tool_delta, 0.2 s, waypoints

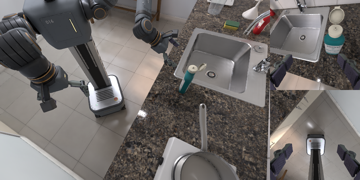R -253 402 203, 0 100 0, -95 0 -30, 106. L 180 490 475, 74 67 -3, -21 20 -96, 106. Camera 692, -5 86 50, 100 6 0

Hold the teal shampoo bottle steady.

R500500500500500500500 L488542501489514489500
